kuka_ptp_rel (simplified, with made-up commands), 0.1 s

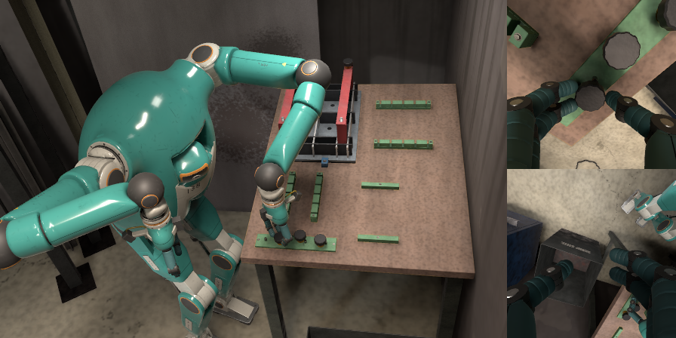R joints 26 111 15 132 -61 92 98, 310 -322 259, 0 0 -100, -68 73 0, 39, tips 0 -29 146, 12 27 147, -12 27 147. L joints 110 33 -96 106 -91 68 65, 392 -18 38, 0 0 -100, 86 -51 0, 29, tips 0 24 145, 12 -23 146, -12 -22 147. Torso joints 435. Base. Camera 975 -824 1267, -44 57 -69, 86 49 -14

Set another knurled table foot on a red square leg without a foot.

R: GRIP(39.5)
L: GRIP(26.7)
L: SET_thumb({thumb_x 0.0, thumb_y 4.0, thumb_z 0.1})
L: SET_index({index_x 0.0, index_y 1.2, index_z 0.0})
L: SET_middle({middle_x 0.0, middle_y -5.1, middle_z 0.1})
